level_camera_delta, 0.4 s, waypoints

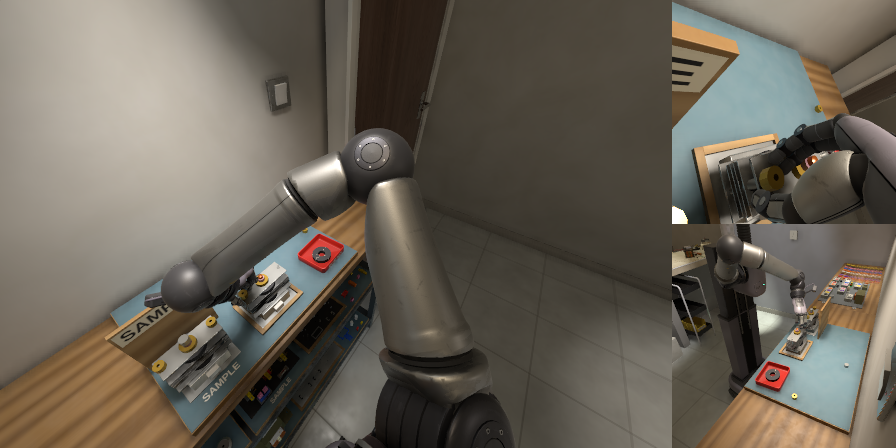R -203 464 288, 0 100 0, 9 0 100, 24, tips 13 21 104, 20 58 105, 6 58 106, -8 34 55. Base. Camera 584, 0 67 74, 100 0 0

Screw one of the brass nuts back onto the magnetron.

R502500500500389500492t500504500i500496500m500494499r500500500 B500500500
